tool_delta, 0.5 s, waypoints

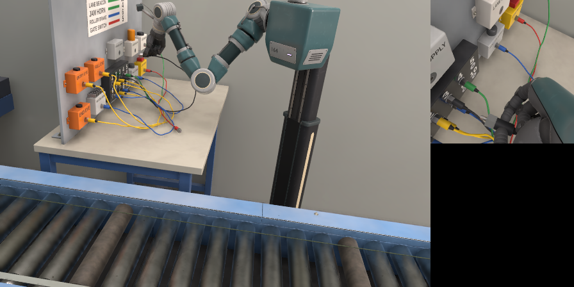R -267 404 1644, -36 88 -31, 1 33 94, 0, tips 18 37 106, 18 60 108, 6 45 63, -10 43 56, -22 42 51. Base. Camera 1486, 4 43 90, 100 -9 0

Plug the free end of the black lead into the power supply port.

R539515516505501514499t505527478i508470474m500500500r500500500l500500500 B500500500
